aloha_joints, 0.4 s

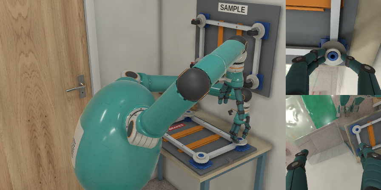R joints -4 140 51 101 139 -95 -46, 366 -243 1191, 0 0 -100, 0 100 0, 126, tips 0 -75 146, 12 74 147, -12 74 147. L joints 94 31 -64 63 -101 91 71, 590 66 862, 0 0 -100, 94 35 0, 38, tips 0 28 145, 12 -27 146, -12 -27 146. Torso joints 443. Base. Camera -162 -1238 1691, 18 91 -38, 98 -20 -3
[1.635, 0.542, -1.124, 1.103, -1.769, 1.586, 1.238, 0.30, 0.000, 0.028, 0.145, 0.012, -0.027, 0.146, -0.012, -0.027, 0.146, -0.066, 2.437, 0.895, 1.765, 2.420, -1.667, -0.796, 1.00, 0.000, -0.075, 0.146, 0.012, 0.074, 0.147, -0.012, 0.074, 0.147, 0.443, 0.000, 0.000, 0.000]

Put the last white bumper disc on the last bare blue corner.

[1.623, 0.629, -1.100, 1.234, -1.753, 1.622, 1.367, 0.56, 0.000, 0.044, 0.145, 0.012, -0.043, 0.146, -0.012, -0.044, 0.146, -0.065, 2.439, 0.895, 1.765, 2.421, -1.667, -0.796, 1.00, 0.000, -0.075, 0.146, 0.012, 0.074, 0.147, -0.012, 0.074, 0.147, 0.443, 0.000, 0.000, 0.000]
